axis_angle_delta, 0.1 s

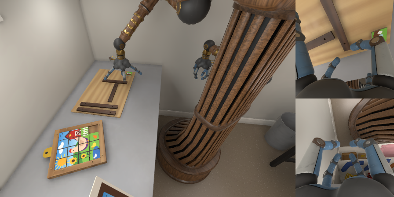R 266 -242 22, 0 0 -100, 1 100 0, 50, tips 0 -35 178, 35 0 179, 0 35 179, -35 0 179. L 550 365 66, 0 0 -100, 95 -31 0, 53, tips 0 36 166, 146 0 158, 0 -36 166, -146 0 158. Base. Camera -362 755 785, 59 -41 -70, -56 -83 2

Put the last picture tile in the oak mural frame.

right position: 0.0 0.0 0.0; gripper: 4.9; thumb: 0.0 0.0 0.0; index: 0.0 0.0 0.0; middle: 0.0 0.0 0.0; ring: 0.0 0.0 0.0
left position: 4.4 -4.6 -0.4; rotation: 0.00 0.01 -1.00 10.5; gripper: 5.3; thumb: 0.0 0.0 0.0; index: 0.0 0.0 0.0; middle: 0.0 0.0 0.0; ring: 0.0 0.0 0.0
base: 0.0 0.0 0.0
